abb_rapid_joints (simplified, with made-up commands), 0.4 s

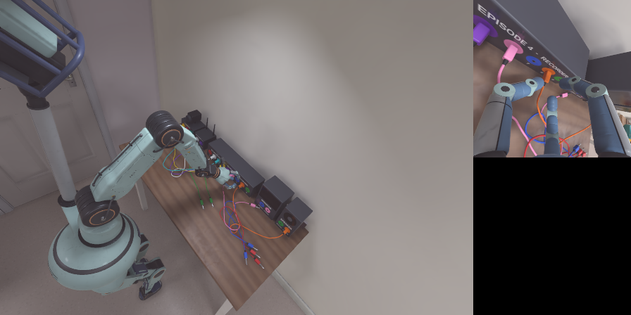R joints 5 33 116 29 -30 47, 595 -123 910, 71 -32 -62, -7 -92 39, 29, tips 0 -23 146, 18 11 146, -20 12 147. Torso joints 269. Base. Camera -31 -554 1889, 56 41 -72, 72 -67 18
MoveAbsJ [5.4,33.1,115.8,29.2,-30.1,46.9], v10, fine, tool0;
g_MoveTo 29.0;
Set_thumb [0.0,-23.3,146.4];
Set_index [18.2,10.6,146.1];
Set_middle [-20.0,11.6,147.0];
Set_torso [269.2];
Set_base [0.0,0.0,0.0];

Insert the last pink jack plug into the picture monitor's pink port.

MoveAbsJ [9.7,36.2,108.1,52.4,-26.1,32.5], v300, fine, tool0;
g_MoveTo 29.4;
Set_thumb [0.0,-22.3,146.4];
Set_index [19.0,10.7,146.4];
Set_middle [-20.1,11.4,147.0];
Set_base [0.2,0.0,0.0];
